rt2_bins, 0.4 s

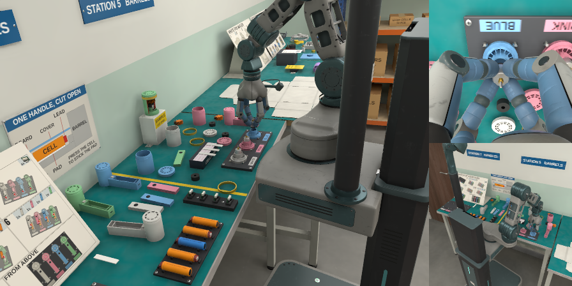R 359 -206 72, 0 0 -100, 55 83 0, 14, tips 0 -16 156, 16 0 156, 0 17 156, -16 0 156. Base. Camera -200 849 592, 51 -73 -45, -84 -54 -8

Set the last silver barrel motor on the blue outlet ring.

0 128 127 118 128 128 128 254 128 128 128 128 128 128 128 128 128 128 128 128 128 128 128
